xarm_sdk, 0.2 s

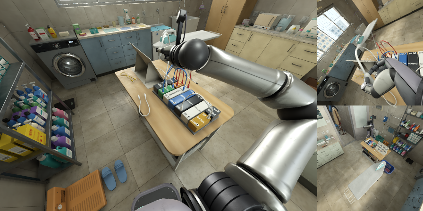R 544 -166 1207, 81 57 -15, 47 -77 -43, 3, tips 15 26 91, 15 46 93, 6 37 53, -8 36 47. Base. Head -18 48. Camera 125 -26 1374, 64 -21 -74, -31 -95 0
arm.set_servo_cartesian([544.0, -166.1, 1206.6, -109.3, -63.2, -37.2])
arm.set_gripper_position(33)
arm.move_thumb(15.3, 25.8, 90.9)
arm.move_index(15.4, 46.0, 92.7)
arm.move_middle(5.7, 37.3, 53.1)
arm.move_ring(-8.3, 36.5, 46.5)
base.move(0.0, 0.0, 0.0)
head.move(-18.0, 47.9)

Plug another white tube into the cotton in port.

arm.set_servo_cartesian([543.2, -166.4, 1216.8, -104.9, -64.4, -41.3])
arm.set_gripper_position(6)
arm.move_thumb(17.2, 43.6, 80.6)
arm.move_index(19.8, 28.6, 80.0)
arm.move_ring(-8.2, 36.5, 46.4)
base.move(0.1, 0.1, 0.0)
head.move(-18.1, 47.9)
